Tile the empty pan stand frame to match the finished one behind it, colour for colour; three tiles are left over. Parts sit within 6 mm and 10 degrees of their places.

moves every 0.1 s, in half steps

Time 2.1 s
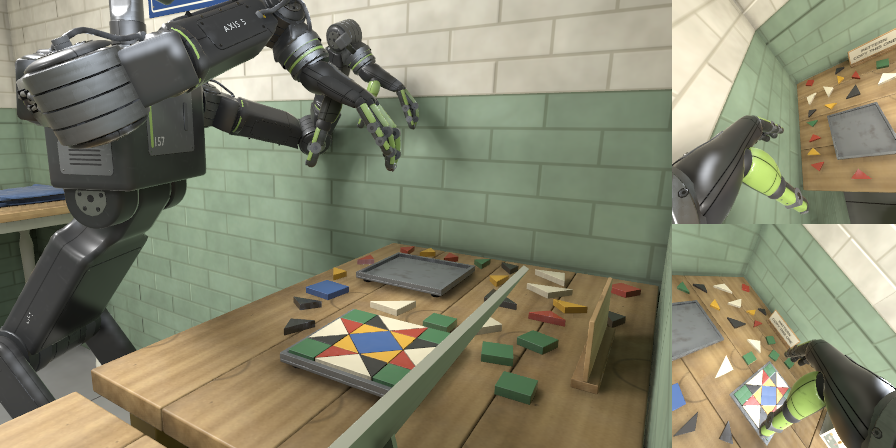C512 R505514423500600500598500479096t515488623i521606624m504606625r487607622l472604602e438494371 L529500530500600500402500521096t515512623i521394624m504394625r487393622l472396602e483509581

R498498500 L498498500
L498500498
L494510493498502500500
L488530482498506502500
L482550473497508505500
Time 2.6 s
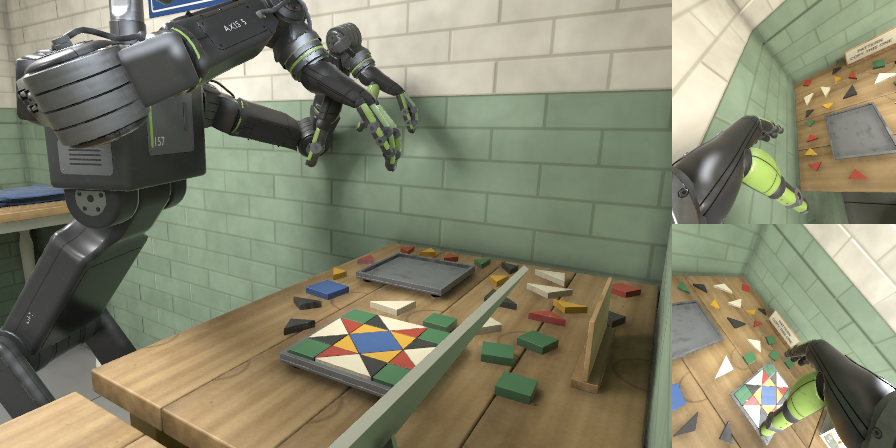C512 R506514424499600500598501479096t515488623i521606624m504606625r487607622l472604602e438494371 L528503528500600499403500523096t515512623i521394624m504394625r487393622l472396602e483511581

L472566463493510508500e481542506
L460580456490514510500e473548510
L446590450488516511500e466556512
L431596447485516516500e459560511
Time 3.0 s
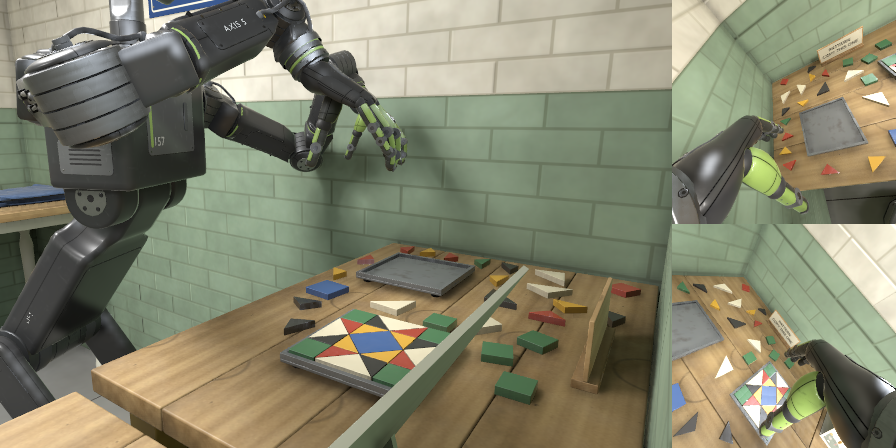C512 R506514423499600500598501479096t515488623i521606624m504606625r487607622l472604602e438494371 L521518520493600494405495531096t515512623i521394624m504394625r487393622l472396602e477522583

L416596445483516518500e454560512
L402590446480518521500e448558513
L393580450478516523500e444554514
L388566455479514525500e443548512
